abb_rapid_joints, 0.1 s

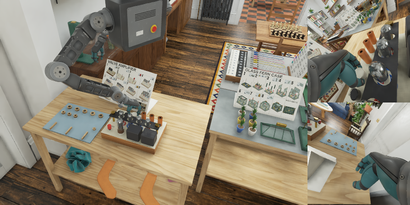R joints 43 22 -73 98 68 -62 -36, 378 76 1054, 0 -1 -100, -17 99 -1, 34, tips 15 22 125, 24 72 126, 7 71 126, -10 40 66. L joints -24 63 -89 117 -23 -19 -5, -167 158 909, -2 -1 -100, 29 96 -2, 30, tips 15 -22 124, 24 -68 125, 6 -68 125, -10 -43 56. Torso joints 602. Base. Camera -1074 827 1936, 57 -53 -63, -66 -75 3
T_ROB_R: MoveAbsJ [43.5,21.9,-72.7,98.4,68.2,-61.8,-36.0], vmax, fine, tool0;
T_ROB_R: g_MoveTo 34.0;
T_ROB_R: Set_thumb [14.7,22.5,124.5];
T_ROB_R: Set_index [23.9,71.6,125.8];
T_ROB_R: Set_middle [6.5,71.4,125.6];
T_ROB_R: Set_ring [-9.8,40.1,65.5];
T_ROB_L: MoveAbsJ [-23.9,63.0,-89.1,117.3,-23.4,-19.3,-5.0], vmax, fine, tool0;
T_ROB_L: g_MoveTo 30.3;
T_ROB_L: Set_thumb [14.6,-22.5,124.3];
T_ROB_L: Set_index [23.7,-67.5,125.3];
T_ROB_L: Set_middle [5.6,-68.1,125.4];
T_ROB_L: Set_ring [-10.0,-43.1,56.0];
Set_torso [601.6];
Set_base [0.0,0.0,0.0];

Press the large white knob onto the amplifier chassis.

T_ROB_R: Set_thumb [14.3,21.9,124.5];
T_ROB_R: Set_index [23.8,71.8,125.7];
T_ROB_R: Set_middle [6.6,71.5,125.6];
T_ROB_R: Set_ring [-9.8,40.5,65.5];
T_ROB_L: MoveAbsJ [-23.7,63.0,-89.1,117.1,-23.2,-19.1,-5.0], vmax, fine, tool0;
T_ROB_L: g_MoveTo 15.4;
T_ROB_L: Set_thumb [16.8,-45.7,118.2];
T_ROB_L: Set_index [22.7,-56.1,122.5];
T_ROB_L: Set_middle [5.5,-56.1,121.2];
T_ROB_L: Set_ring [-10.0,-43.2,56.0];
